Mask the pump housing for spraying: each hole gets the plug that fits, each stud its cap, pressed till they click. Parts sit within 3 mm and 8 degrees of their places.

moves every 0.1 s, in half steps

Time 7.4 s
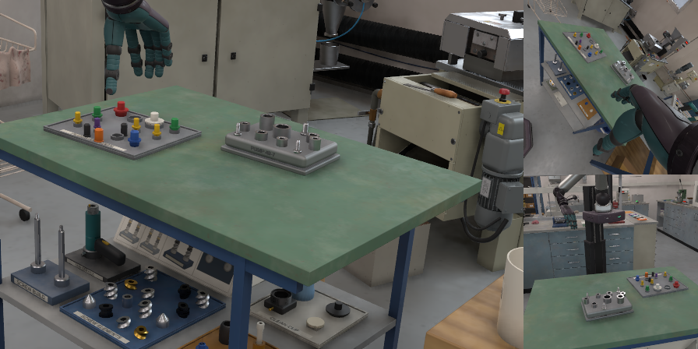C521 R454580561500600500525500597096t515488623i521606624m504606625r487607622l472604602e394474571

R497498499
B503497498
B509491492
B518481485
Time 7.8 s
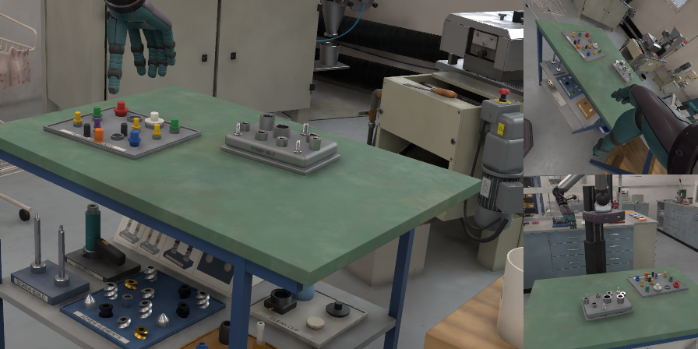C521 R456580560500600500526500596096t515488623i521606624m504606625r487607622l472604602e396474571

R505502503 B527472477
B535464471
B541458466
B544453463
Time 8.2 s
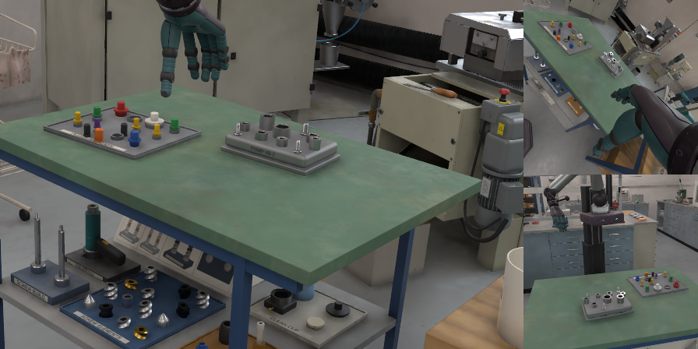C521 R478580561500600500535500594096t515488623i521606624m504606625r487607622l472604602e416474577

B545452462
B544453462
B542455464
B537460468
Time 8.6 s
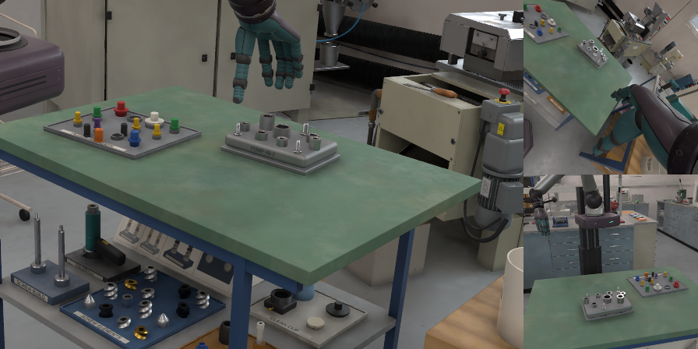C521 R505580560500600500545500590096t515488623i521606624m504606625r487607622l472604602e445474581

B531467473
B523476479
B515485487
hold
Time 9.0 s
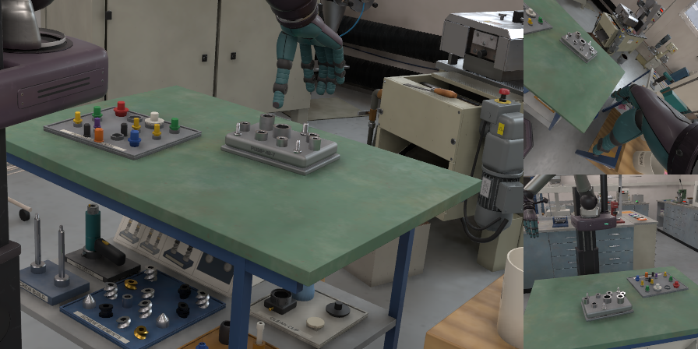C521 R518580557500600500549500587096t515488623i521606624m504606625r487607622l472604602e462473582

hold
hold
hold
hold
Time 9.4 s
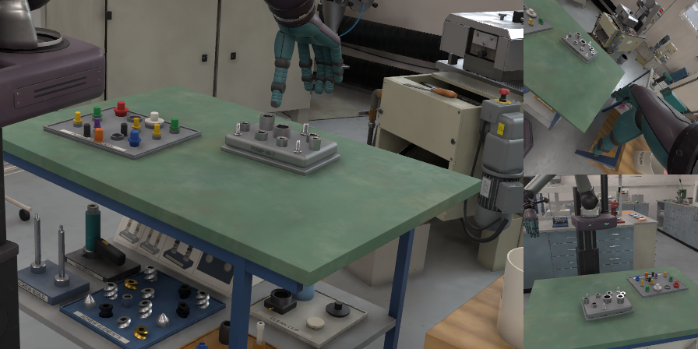C521 R517580557500600500549500587096t515488623i521606624m504606625r487607622l472604602e462474582

hold
hold
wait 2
Ri499500500m500491500r500498500
Ri497500500m500470494r500475500l501490505
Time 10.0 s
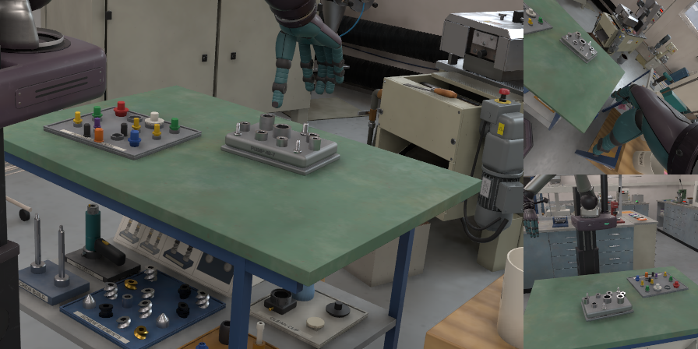C521 R517580557500600500549500587096t515488623i521606624m504604625r487606622l472604602e462474583

Ri495500500m501448474r501445484l504460505
Ri495500500m502450454r502441458l507438483
Rm502471458r502463446l506449456
Rr501488463l503477457
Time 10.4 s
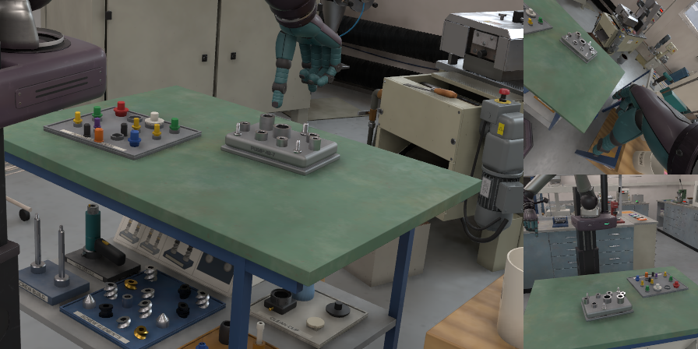C521 R517580557500600500549500587072t515488623i515605624m506545582r489541582l478541586e462474583

Rl500498474
Rm500500498r500501497l500500494
Rm500500499l501500498
Rl501500498
Rl501500498
Rl500500499
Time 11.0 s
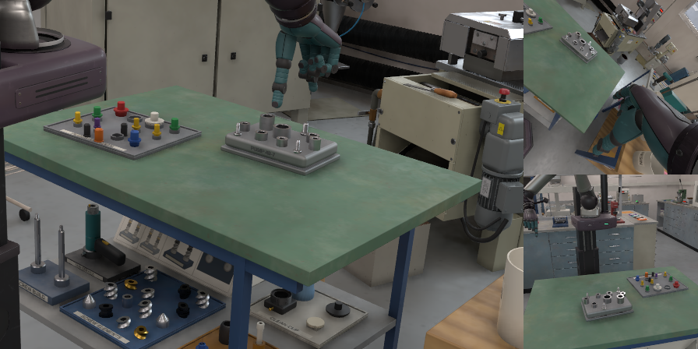C521 R517580557500600500549500587072t515488623i515605624m506544575r490541566l479539560e462474583

Rl500501499
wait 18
Rt500504501i500492501
R495500504500498500500t500512502i500483502
R490504509500496500500t500512501i500484501
R475510529500488500500t500512500i500487500
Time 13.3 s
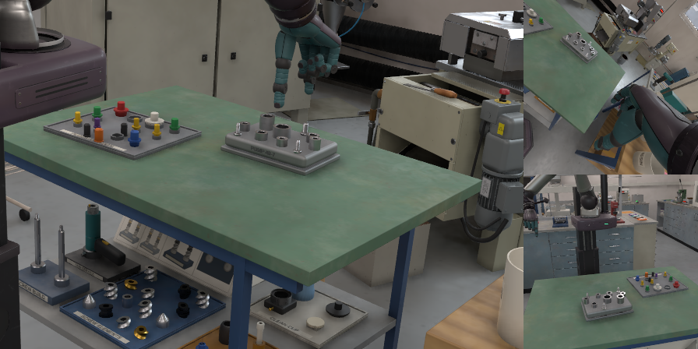C521 R517580558500600500549500587054t515498625i515590625m506544575r490541567l479539559e462474583

R461520550500480500500t500510500i500488500
R440528575500470500500t500511500i500488500
R425538595502462499500t500512500i500488500
R414542608502456499500t500510500i500488500
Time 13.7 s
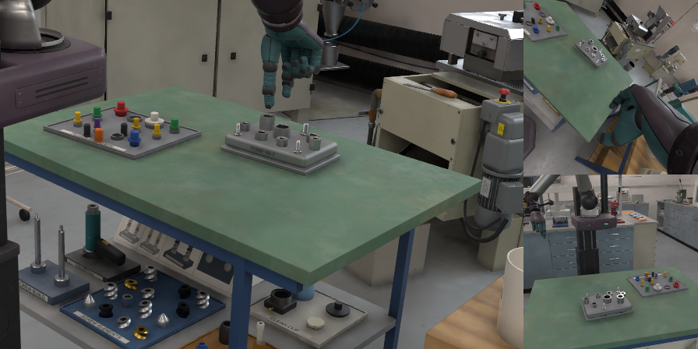C521 R510584567500600500537500593033t515511625i515575625m506544575r490541567l479539559e459472585

R410544614502452499500t500510500i500495500
R408544614501452502500t500509500i500495500
R406546615501452502500i500499500
R406546615501452502500t500507499i501488498m500500499r500500499l500500499
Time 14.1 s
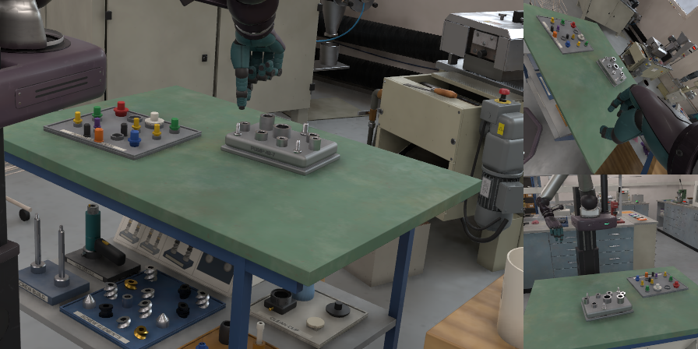C521 R497591585499600500512500599018t515522625i515568626m506544574r490541567l479539559e454471590

R406546617503452501500t500503500i500499500m499500500l501500500
R406546615503452501500t501509498i501492498m500500499
R406546615503452501500t500501500i499504501m500500501l500500501
R406546615502452499500
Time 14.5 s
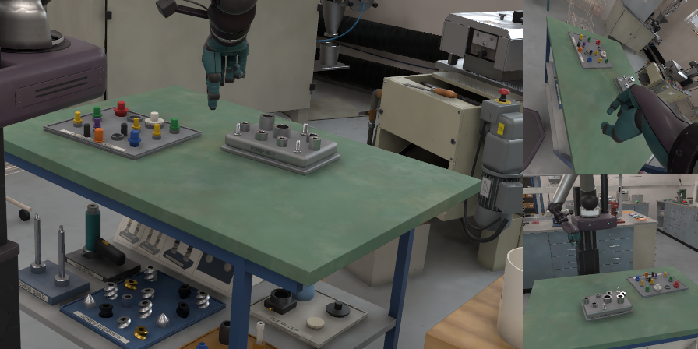C521 R483599604499600501486499599008t516529624i516562624m506544574r490541566l479539559e451472597

R406546615502452499500i499505501
R406546615502452499500
R406546615503452501500
R408546614503452501500
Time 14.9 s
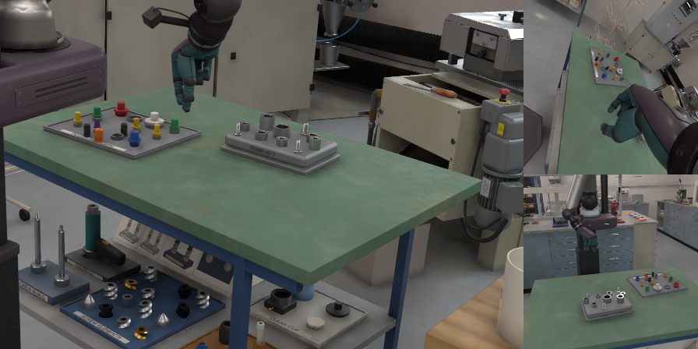C521 R469606622499600501461499592013t515527624i515566625m506544575r490541566l478539560e448475606

R408546614503452501500
R408546614502452499500
R408544614502452499500
R406544615503452501500
